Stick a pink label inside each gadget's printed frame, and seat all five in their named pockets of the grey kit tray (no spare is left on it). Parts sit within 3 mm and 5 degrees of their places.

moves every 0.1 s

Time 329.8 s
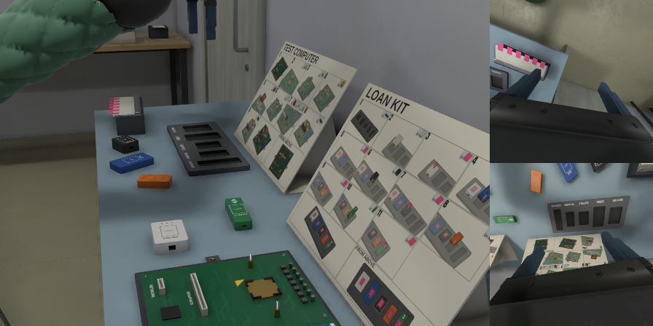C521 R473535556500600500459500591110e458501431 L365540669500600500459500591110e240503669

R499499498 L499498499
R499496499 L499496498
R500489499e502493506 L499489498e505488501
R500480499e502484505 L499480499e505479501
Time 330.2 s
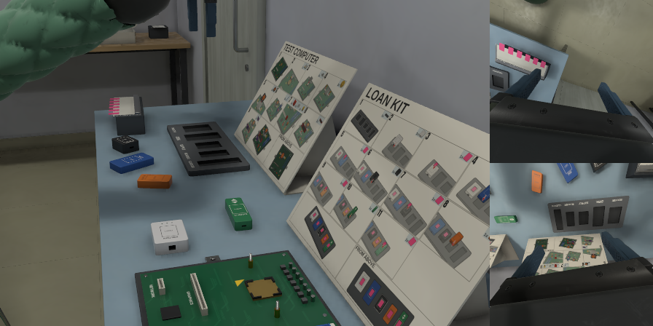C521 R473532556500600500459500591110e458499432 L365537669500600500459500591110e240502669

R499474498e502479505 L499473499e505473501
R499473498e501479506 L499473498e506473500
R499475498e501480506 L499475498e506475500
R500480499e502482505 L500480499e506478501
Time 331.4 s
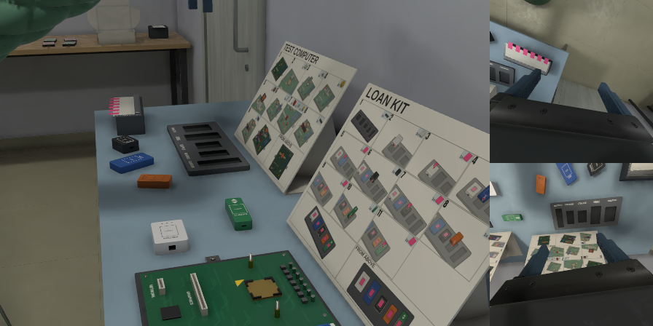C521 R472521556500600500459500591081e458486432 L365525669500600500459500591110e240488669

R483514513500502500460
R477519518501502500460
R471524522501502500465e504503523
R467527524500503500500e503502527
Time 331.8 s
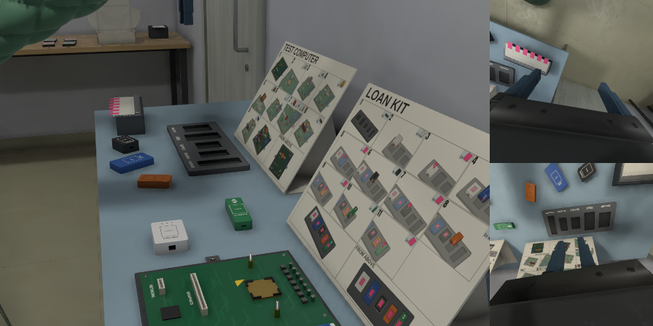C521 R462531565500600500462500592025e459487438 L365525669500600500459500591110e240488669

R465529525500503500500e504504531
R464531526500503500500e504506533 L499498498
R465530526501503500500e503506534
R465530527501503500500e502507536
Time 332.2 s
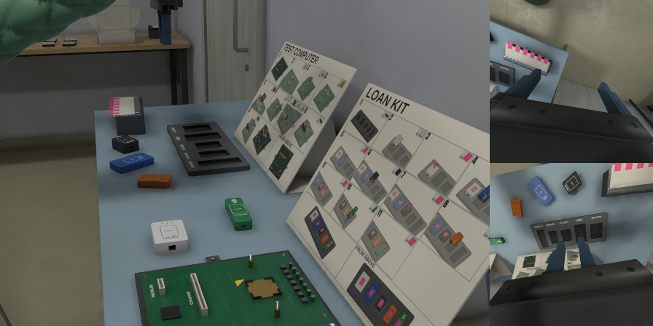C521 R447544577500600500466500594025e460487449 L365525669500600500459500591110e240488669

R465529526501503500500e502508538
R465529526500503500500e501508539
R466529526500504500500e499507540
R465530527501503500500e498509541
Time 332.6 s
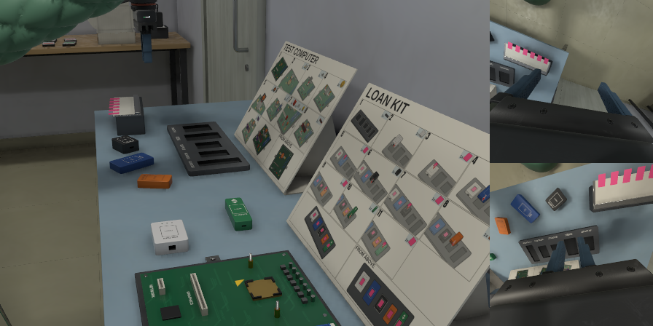C521 R432557589500600499471501596025e460489464 L365525669500600500459500591110e240488669

R464530527501503500500e498511542
R465530526501503500500e496511543
R466528525501503501500e495512542
R467527525500503501500e493512543
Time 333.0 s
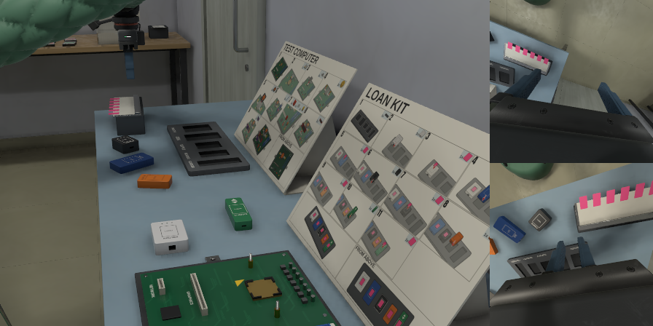C521 R418570601500600500475500597025e458492480 L365525669500600500459500591110e240488669

R471524522500503500500
R476520517
R484513511501501500500
R491506506501501500500
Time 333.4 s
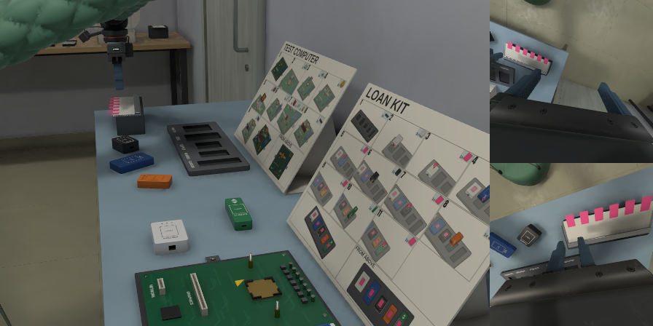C521 R409579608500600500478500598025e455495492 L365525669500600500459500591110e240487669

R495502502
hold
hold
hold
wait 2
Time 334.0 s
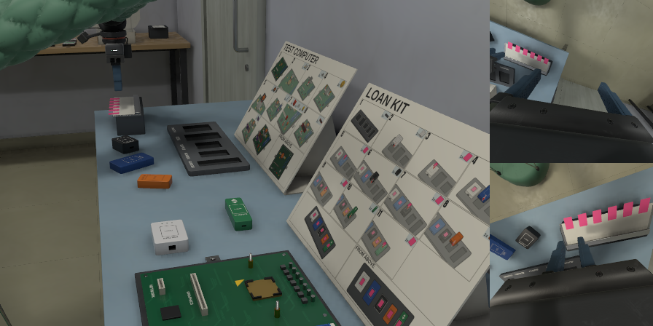C521 R408579608500600500478500598025e455495494 L365525669500600500459500591110e240487669

R499497497
hold
hold
R500498499
hold
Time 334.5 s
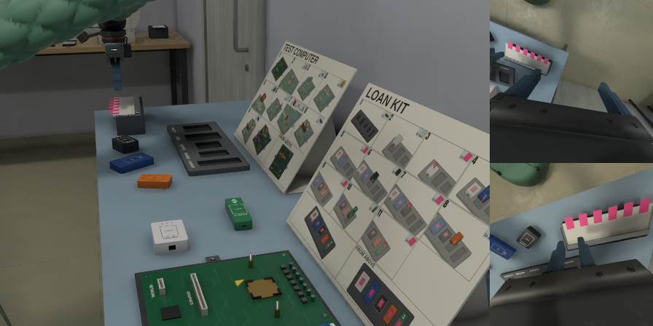C521 R408579608500600500478500598025e455495493 L365525669500600500459500591110e240487669

R498500499
R493508497
R487517496
R485522495
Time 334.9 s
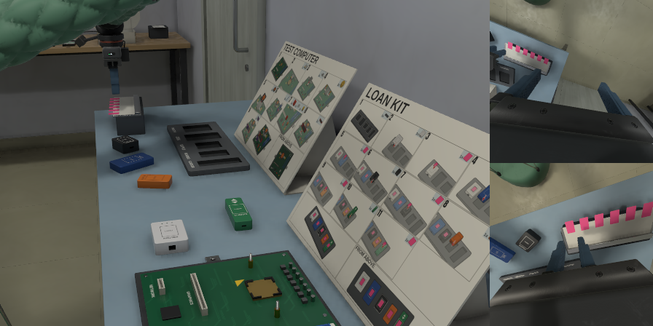C521 R405582607500600500478500598025e455496495 L365525669500600500459500591110e240487669

R486523496e500511512
R488522496e499511513
R490520497e500512512
R494516497e501513510
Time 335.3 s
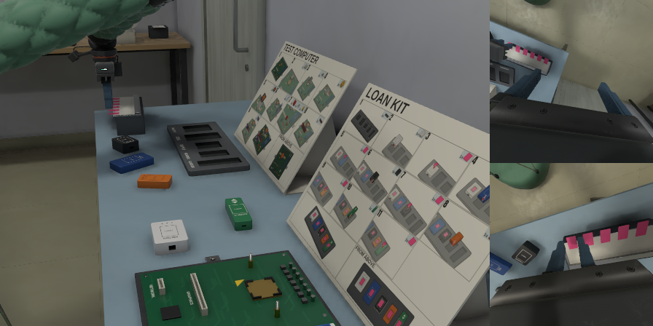C521 R400592606500600500478500598025e455499498 L365525669500600500459500591110e240487669

R497512498e501510508
R499507499
R499504499
hold
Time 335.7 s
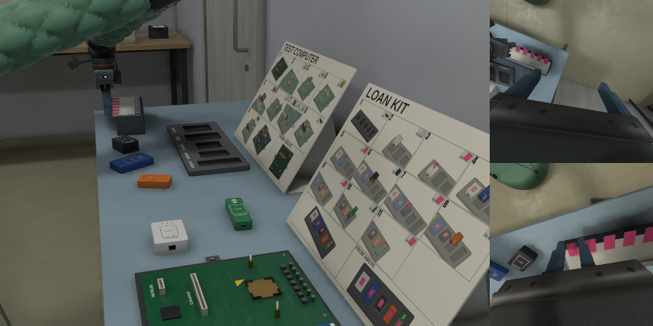C521 R400597606500600500478500598025e455501499 L365525669500600500459500591110e240487669

hold
hold
R500499499500500500492
hold
hold
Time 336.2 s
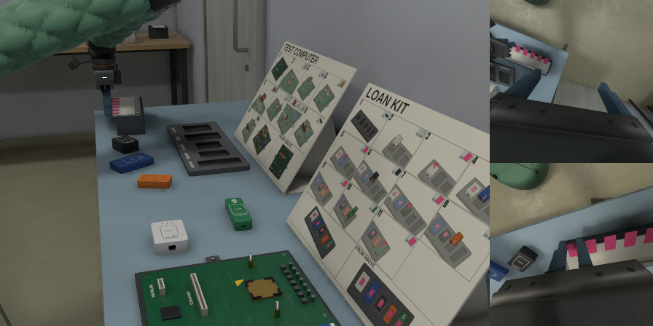C521 R400597606500600500478500598020e455501500 L365525669500600500459500591110e240487669

R500498499500500500495
hold
R499496498
R499491498
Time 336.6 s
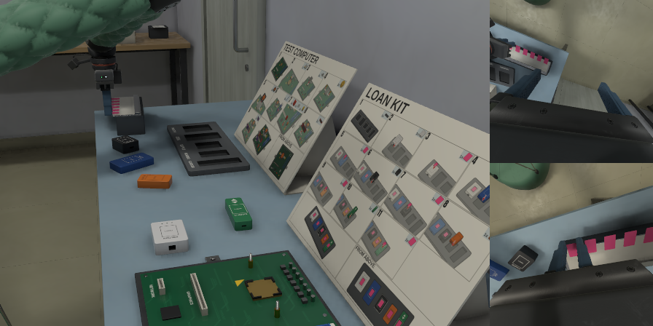C521 R400596606500600500478500598020e455501499 L365525669500600500459500591110e240487669

R499485499
R502480494500504500500
R506477485500510500500
R511479472500520500500e503484474
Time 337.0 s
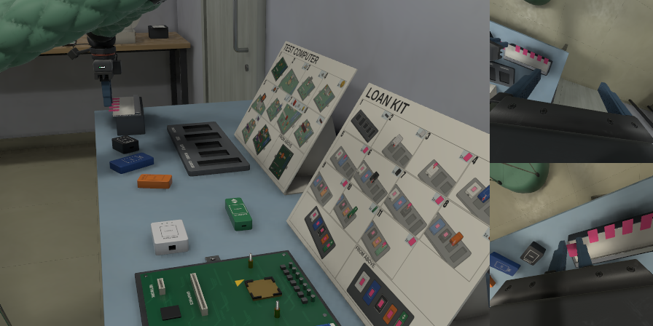C521 R402588602500600500489500599020e455497495 L365525669500600500459500591110e240487669

R516488459500531500500e504482465
R519497452500539500500e505483459
R520500450500542500500e505484457
R520501452500541500500e503486458
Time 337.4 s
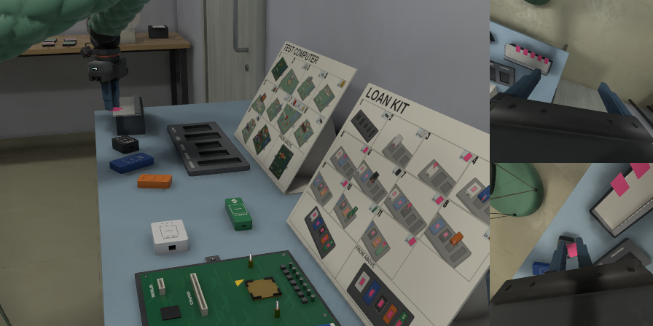C521 R410587582500600500544500590020e457488476 L365525669500600500459500591110e240487669

R520501451500542500500e501486457
R519501451500542500500e500487456
R520500451500542500500e498488457
R521501450499543500500e496487455
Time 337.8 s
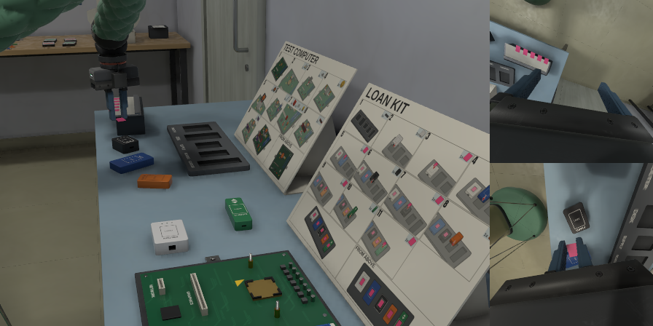C521 R419588562500600501588500547020e456481455 L365525669500600500459500591110e240488669

R520501451499541501500e494489457
R520501451500541500500e493490456
R520501451500542500500e492491455
R520501450499542500500e490493456
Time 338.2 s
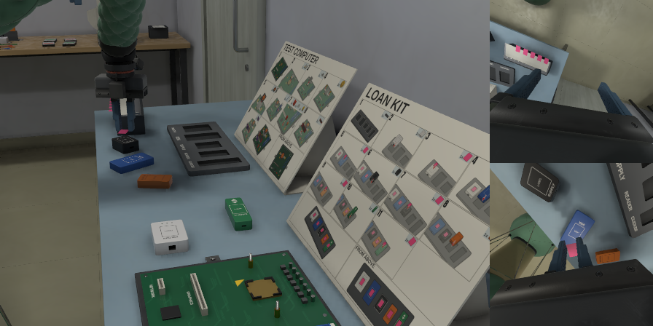C521 R427589541499600501599501486020e453476434 L365525669500600500459500591110e240488669

R520501450499542500500e494505451
R520501451499542500500e498517446
R520501451500542500500
R520501450499542499500
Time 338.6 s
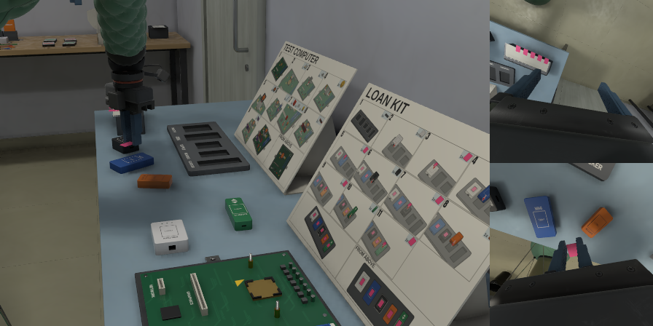C521 R436590520499600501572501431020e449479410 L366525669500600500459500591110e240488669

R520501450499542499500
R519501452499541500500e483505456
R520501451500542500500e480506455
R521501450499542500500e479509455
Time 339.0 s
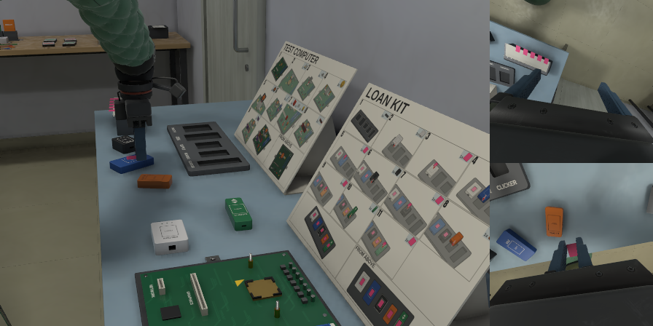C521 R445591500500600501519501402020e440482387 L365525669500600500459500591110e240488670

R521501449499542500500e479513455
R521501450499542500500e479521453
R521501451499542499500e481535449
R521502451499541499500e481548447
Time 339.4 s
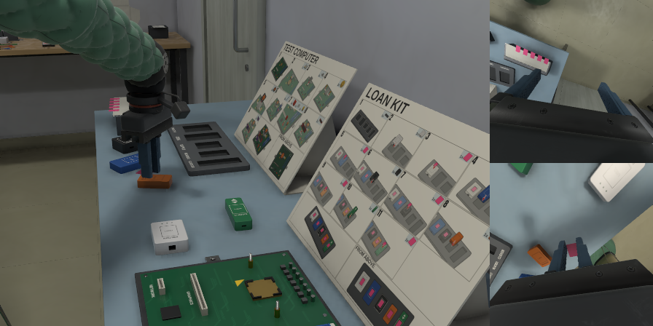C521 R453592479500600501458500409020e430493365 L365525669500600500459500591110e240488670

R521501450499542500500e480555450
R520501452499541500500e479557455
R519501455499538500500e479561460
R516501460499534500500e481559468
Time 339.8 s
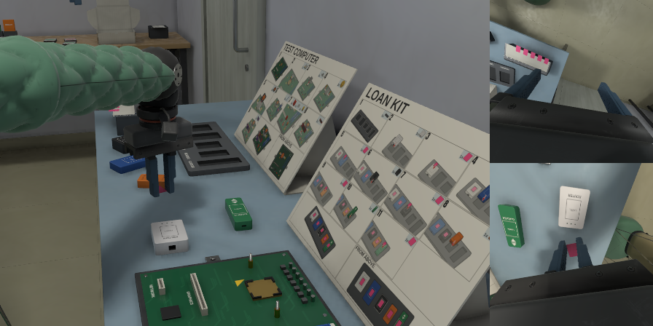C521 R462593459499600501415500448020e420519343 L365525668500600500459500591110e240488670

R514501466499528500500e484548477
R511500475499521499500e488532485
R506499485499513499500e494516493
R503498492500507500500e498507498
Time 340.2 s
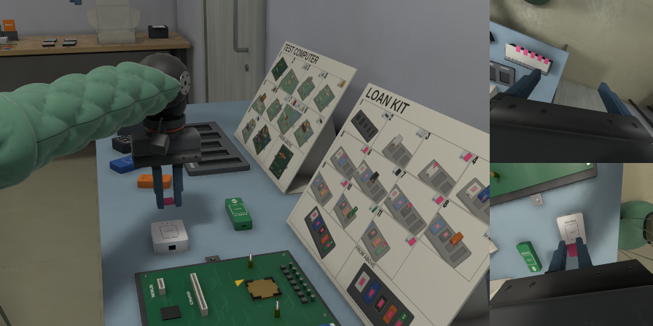C521 R466594450500600500404500473020e413535335 L365525668500600500459500591110e240488670

hold
hold
hold
R499499499
R499500499
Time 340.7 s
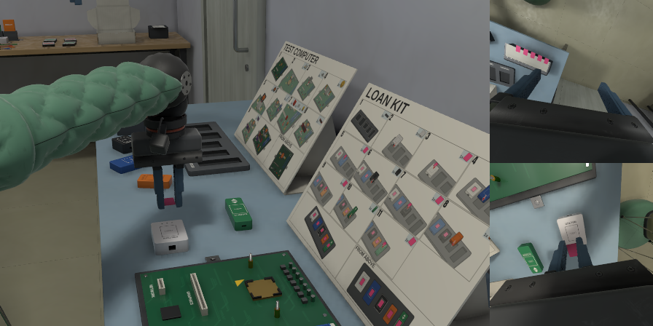C521 R466594450500600500404500474020e413536335 L366525668500600500459500591110e240488670

R499506496
R499514492e498510498
R500519490499501500500e498513497
R500519491e499511498
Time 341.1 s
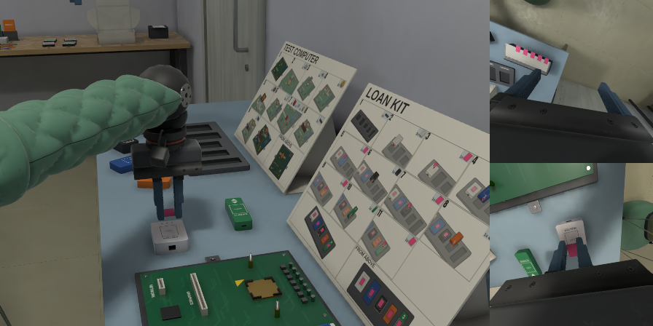C521 R466599447499600500403499474020e411540334 L365525668500600500459500591110e240488670

R499516495500500499500e499507499
R499512498e501504500
R499506499e503502502
R499504500e504501503
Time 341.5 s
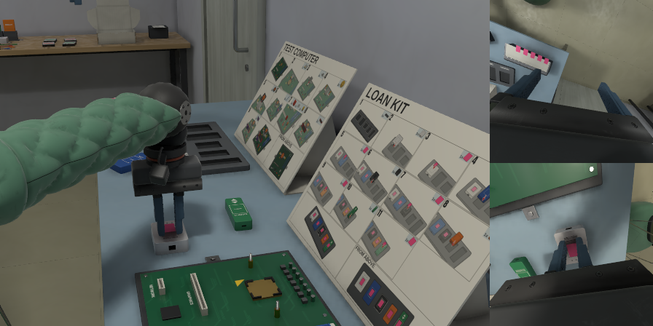C521 R466605446500600500403500474020e410543333 L365525668500600500459500591110e240488670

hold
hold
hold
R499499499
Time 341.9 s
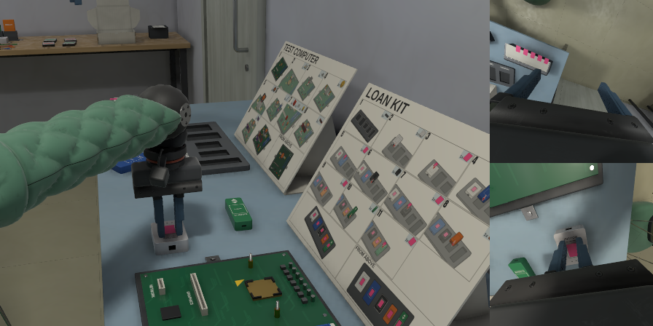C521 R466605446500600500403500474020e410544333 L365525668500600500459500591110e240488670

hold
hold
R499499500
R499499501
hold
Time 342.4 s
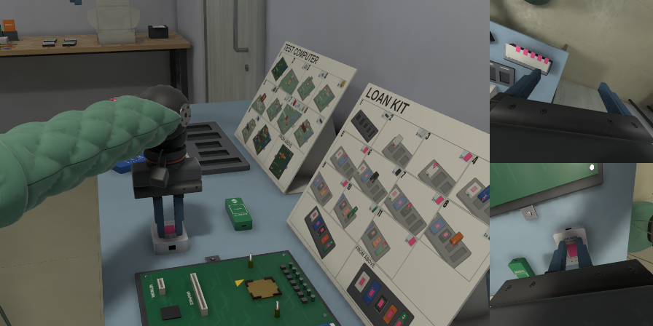C521 R466606446500600500403500474020e410544333 L365525668500600500459500591110e240488670

R499499500
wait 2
R499499500500500500510
R499499500500500500507
hold
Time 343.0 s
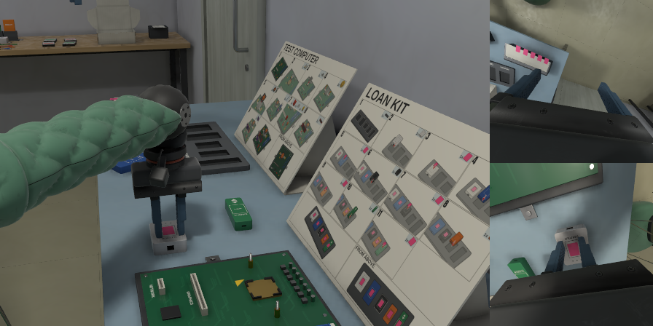C521 R466606446500600500403500474027e410543333 L365525668500600500459500591110e240488670

hold
R499498500
R499497502
R498496505
R497497509
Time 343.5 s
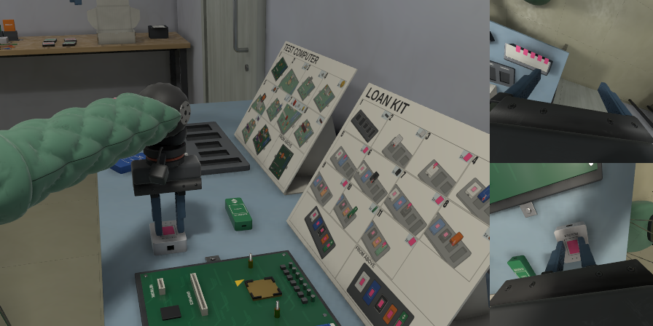C521 R465605448500600500403500474027e411543334 L365525668500600500459500591110e240488670

R496498509
hold
R499498501
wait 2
R499499499500500500480
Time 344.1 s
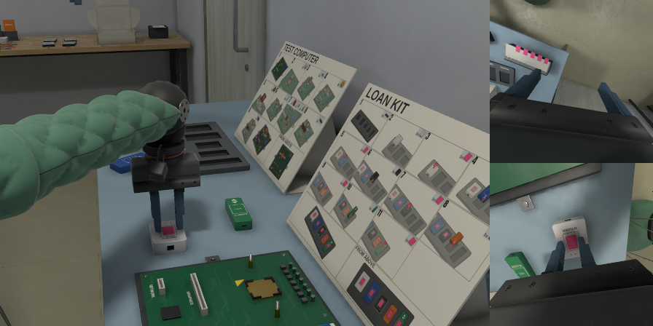C521 R465605450500600500403500474027e413542335 L365525668500600500459500591110e240488670

hold
hold
hold
R499500500
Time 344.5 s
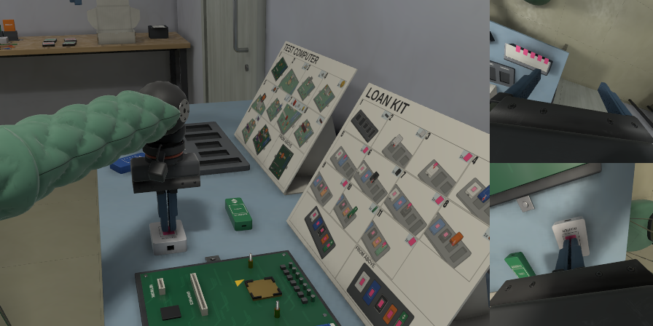C521 R465605449500600500403500474003e413542335 L365525668500600500459500591110e240488670

R500503500
R500505500
hold
R499502500
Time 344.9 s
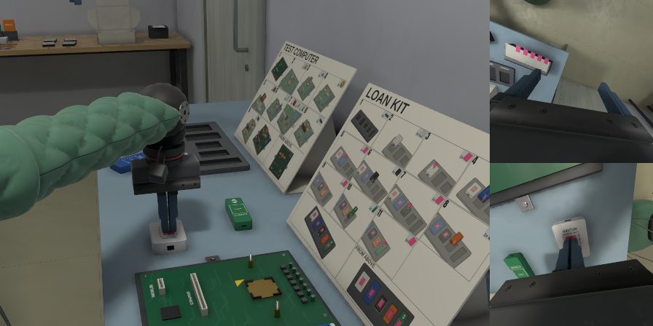C521 R465606450500600500403500474003e413542335 L365525668500600500459500591110e240488670

R499498499
R499496499
R499496500
R499497500
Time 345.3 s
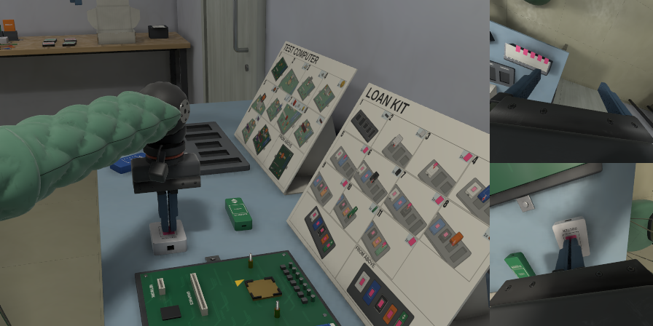C521 R465605450500600500403500474003e413542335 L366525668500600500459500591110e240488670

hold
hold
R499499500500500500540
R499499500500500500540
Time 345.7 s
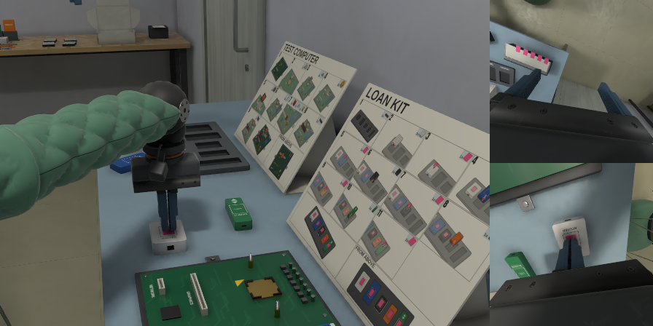C521 R465605450500600500403500474006e413542335 L365525668500600500459500591110e240488670

R499499499500500500540
R499498499500500500540
R499498500500500500528
hold
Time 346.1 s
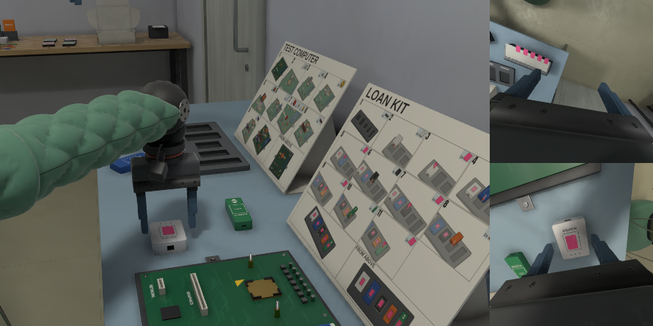C521 R465605450500600500403500474072e413542335 L365525668500600500459500591110e240488670

R500501500
R500506499
R499508499
R499508499
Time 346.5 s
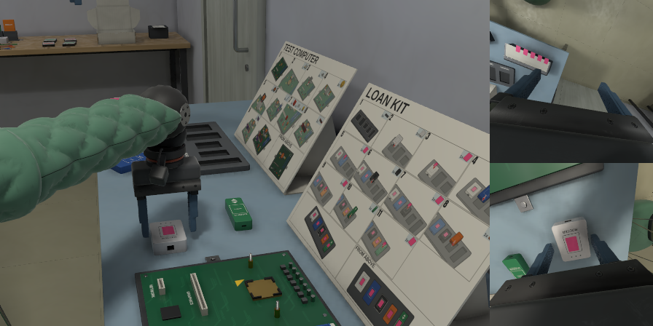C521 R465607450500600500403500474072e414542335 L365525668500600500459500591110e240488670

R499505500
R499502500
hold
hold
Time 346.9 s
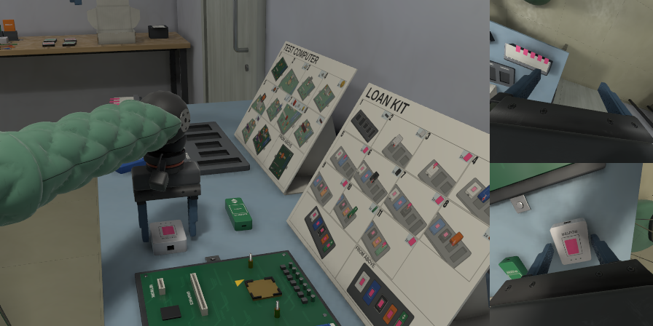C521 R465609450500600500403500474072e414542335 L365525668500600500459500591110e240488670

hold
R500498499500500500480
hold
R499499500
hold
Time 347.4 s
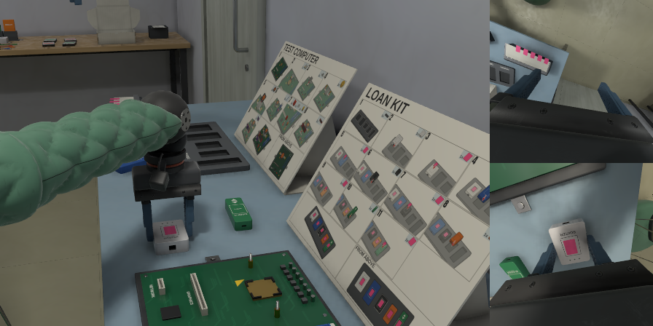C521 R465609449500600500403500474058e414542335 L365525668500600500459500591110e240488670

R499495500
R499486500500500500491
R499474500500497500500
R499464501500491500500
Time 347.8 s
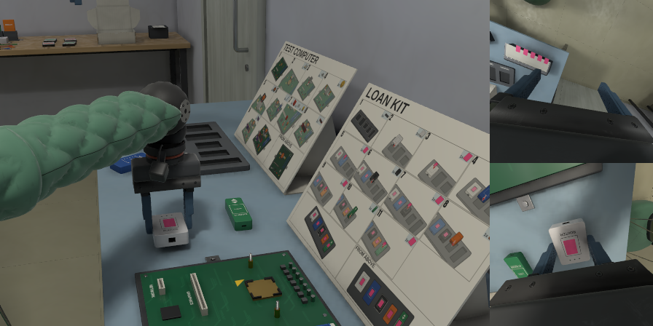C521 R465603450500600500404499472058e413542335 L366525668500600500459500591110e240488670

R499462511500481500500
R500469529500469500500e527474521
R501479544500461500500e539467533
R501489551500457500500e543465541
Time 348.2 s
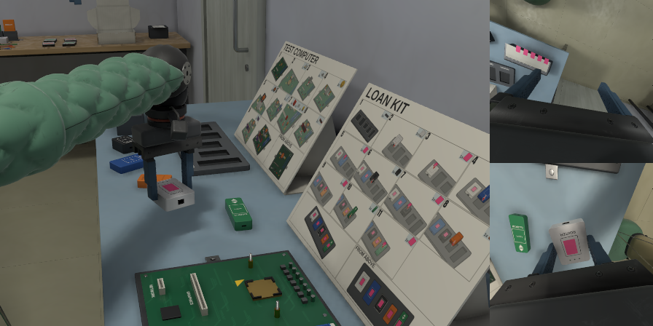C521 R465591461500600499423500436058e423533342 L365525668500600500459500591110e240488670

R500496552500457500500
R499497552501457500500
R499498551501458500500e538478547
R500499552501458500500e537479550
